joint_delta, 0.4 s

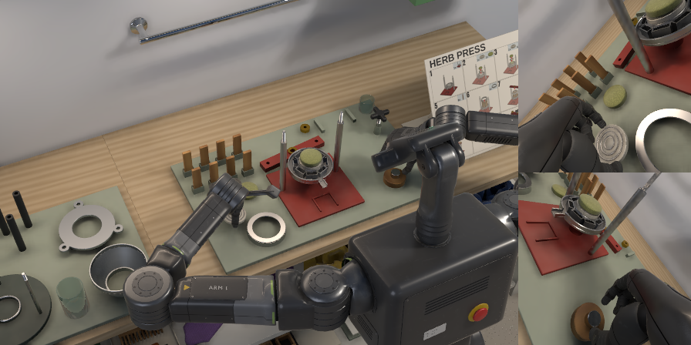R joints 86 70 -76 131 68 -63 35, 431 -202 64, 0 0 -100, 87 50 0, 22, tips 15 21 124, 15 72 125, 6 43 74, -10 40 66, -21 39 59. L joints 95 67 -89 123 62 -59 43, 480 231 48, 1 0 -100, -94 34 0, 35, tips 15 -13 124, 15 -81 125, 6 -44 69, -10 -41 60, -22 -40 55. Torso joints 190. Base. Camera -571 635 1434, 61 -28 -74, -42 -91 -1

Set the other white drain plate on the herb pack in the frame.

R498499498499498502500501t500500500i500500500m500500499r500500500l500501500 L567420538580521363647485t500496500i500504500m500500501r500500500l500500500 T501 B500500500
